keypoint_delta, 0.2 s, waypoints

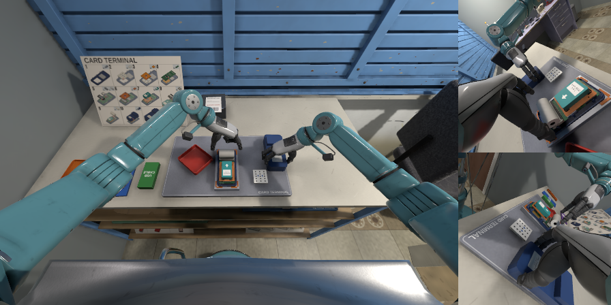R 189 552 354, -1 100 5, -100 -1 1, 68, tips 16 6 125, 21 89 125, 4 89 125. L -8 492 376, 2 100 0, -100 2 -1, 61, tips 15 5 125, 15 -98 126, 6 -44 74. Base. Head 0 54. Camera 599, 0 81 58, 100 0 0

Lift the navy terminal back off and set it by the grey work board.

R500500500485500500515500500t500516499i500490500m500494499 L500500500504501500495501500t500496500i500504500m500500499 B500500500
